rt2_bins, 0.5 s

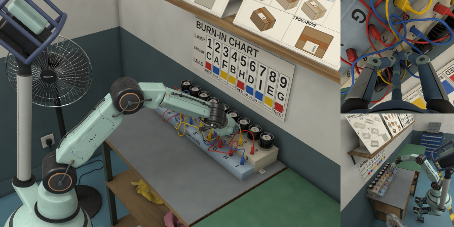R 675 -144 109, 63 23 -75, 68 32 66, 3, tips 0 -2 143, 12 4 146, -12 5 146. Base. Camera -354 -1086 1161, 49 65 -57, 80 -60 0

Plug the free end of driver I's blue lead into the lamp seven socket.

0 127 129 123 128 132 128 241 128 128 128 128 128 128 128 128 128 128 128 128
